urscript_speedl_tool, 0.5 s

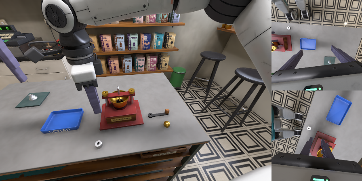R -138 272 258, -1 100 0, -38 0 92, 39. L -413 169 251, 0 100 0, -94 0 -35, 128. Base. Camera 434, 0 63 78, 100 0 0

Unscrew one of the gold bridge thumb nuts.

speedl(in_tool([-0.065, 0.125, -0.029, 0.00, -0.01, 0.62]), a=5) # right
rq_move(177) # right
speedl(in_tool([0.000, 0.000, 0.000, 0.00, 0.00, 0.00]), a=5) # left
rq_move(0) # left
set_base([0.000, 0.000, 0.000])
